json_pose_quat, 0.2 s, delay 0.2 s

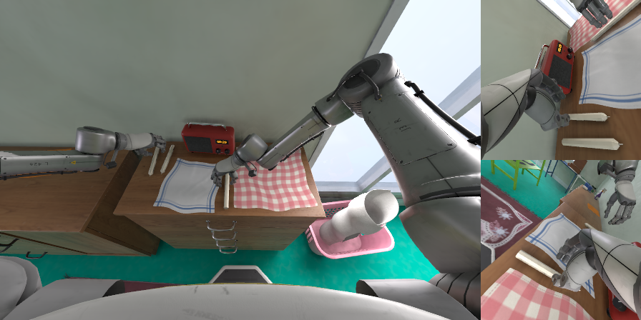R 503 63 918, -3 0 -100, -3 100 0, 35, tips 15 26 133, 25 77 135, 6 78 135, -11 80 131. L 626 385 988, 37 6 -93, -45 88 -12, 36, tips 15 -26 133, 24 -77 135, 6 -80 135, -11 -80 131. Base. Head 0 50. Camera 137 -1 1528, 63 0 -77, 0 -100 0
{"right": {"position": [0.503, 0.063, 0.918], "rotation": [0.017, 0.015, -1.000, 0.000], "gripper": 0.035, "thumb": [0.015, 0.026, 0.133], "index": [0.025, 0.077, 0.135], "middle": [0.006, 0.078, 0.135], "ring": [-0.011, 0.080, 0.131]}, "left": {"position": [0.626, 0.385, 0.988], "rotation": [0.191, -0.242, 0.951, -0.016], "gripper": 0.036, "thumb": [0.015, -0.026, 0.133], "index": [0.024, -0.077, 0.135], "middle": [0.006, -0.080, 0.135], "ring": [-0.011, -0.080, 0.131]}, "base": [0.000, 0.000, 0.000], "head": [0.000, 0.880]}

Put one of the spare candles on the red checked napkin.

{"right": {"position": [0.503, 0.062, 0.918], "rotation": [0.018, 0.015, -1.000, 0.000], "gripper": 0.041, "thumb": [0.014, 0.022, 0.134], "index": [0.025, 0.079, 0.136], "middle": [0.006, 0.079, 0.136]}, "left": {"position": [0.652, 0.386, 0.972], "rotation": [0.112, -0.117, 0.987, -0.005], "gripper": 0.041, "thumb": [0.014, -0.022, 0.134], "index": [0.025, -0.079, 0.135], "middle": [0.006, -0.079, 0.135], "ring": [-0.011, -0.079, 0.131]}}
